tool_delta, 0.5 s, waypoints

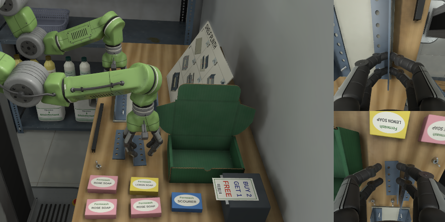R -30 727 751, 0 100 0, -99 0 -14, 29, tips 18 -23 147, 18 22 147, -18 22 147, -18 -22 147. L -151 750 1130, 5 100 -2, -100 5 -7, 0, tips 18 5 146, 18 -7 147, -18 -7 146, -18 5 146. Base. Camera 791, 4 61 79, 100 -6 0

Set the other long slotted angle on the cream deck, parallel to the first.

R497502500500500500499t500501501i500500500m500500500r500500500 L500501502500501500500t500474483i500540471m500536473r500464474 B500500500
